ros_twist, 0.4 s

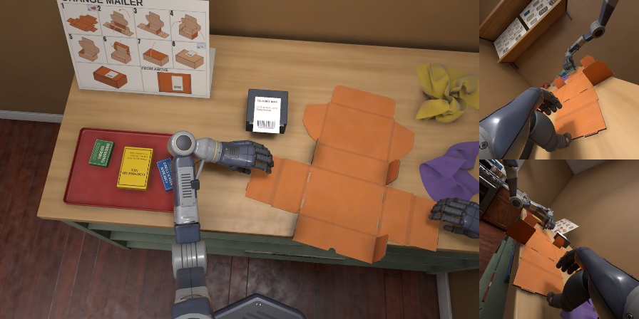R 584 -275 903, 7 53 -85, 10 84 53, 52, tips 15 14 124, 21 80 125, 4 80 125, -12 81 122, -28 83 109. L 538 244 904, 15 -50 -85, -25 81 -53, 52, tips 15 -13 124, 21 -80 125, 4 -80 125, -12 -81 122, -27 -83 109. Base. Camera 191 168 1941, 32 12 -94, 37 -93 1

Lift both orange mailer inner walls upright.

right_twist: {linear: {x: -0.001, y: 0.001, z: -0.014}, angular: {x: 0.01, y: 0.00, z: 0.01}}
right_gripper: {position: 0.052}
right_thumb: {thumb_x: 0.000, thumb_y: 0.000, thumb_z: 0.000}
right_index: {index_x: 0.000, index_y: 0.000, index_z: 0.000}
right_middle: {middle_x: 0.000, middle_y: 0.000, middle_z: 0.000}
right_ring: {ring_x: 0.000, ring_y: 0.000, ring_z: 0.000}
right_little: {little_x: 0.000, little_y: 0.000, little_z: 0.000}
left_twist: {linear: {x: 0.000, y: -0.001, z: -0.014}, angular: {x: 0.00, y: 0.00, z: 0.00}}
left_gripper: {position: 0.052}
left_thumb: {thumb_x: 0.000, thumb_y: 0.000, thumb_z: 0.000}
left_index: {index_x: 0.000, index_y: 0.000, index_z: 0.000}
left_middle: {middle_x: 0.000, middle_y: 0.000, middle_z: 0.000}
left_ring: {ring_x: 0.000, ring_y: 0.000, ring_z: 0.000}
left_little: {little_x: 0.000, little_y: 0.000, little_z: 0.000}
cmd_vel: {linear: {x: 0.000, y: 0.000}, angular: {z: 0.000}}
